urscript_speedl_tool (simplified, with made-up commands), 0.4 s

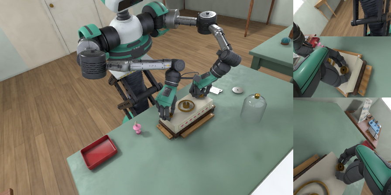R 10 584 550, 0 100 0, -59 0 -80, 26, tips 15 26 124, 24 67 125, 6 67 125, -10 40 66, -21 39 60. L 171 582 662, -1 100 0, 99 1 -11, 27, tips 16 -26 124, 23 -68 125, 7 -67 125, -10 -40 66, -22 -39 59. Base. Camera 674, -11 64 76, 99 16 0

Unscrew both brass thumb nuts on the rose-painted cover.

right: speedl(in_tool([0.001, -0.002, -0.001, 0.00, 0.01, 0.62]), a=5)
right: rq_move(185)
right: set_thumb([0.000, 0.000, 0.000])
right: set_index([0.000, 0.000, 0.000])
right: set_middle([0.000, 0.000, 0.000])
right: set_ring([0.000, 0.000, 0.000])
right: set_little([0.000, 0.000, 0.000])
left: speedl(in_tool([0.000, -0.001, -0.002, 0.01, 0.00, 0.61]), a=5)
left: rq_move(184)
left: set_thumb([0.000, 0.000, 0.000])
left: set_index([0.000, 0.000, 0.000])
left: set_middle([0.000, 0.000, 0.000])
left: set_ring([0.000, 0.000, 0.000])
left: set_little([0.000, 0.000, 0.000])
set_base([0.000, 0.000, 0.000])
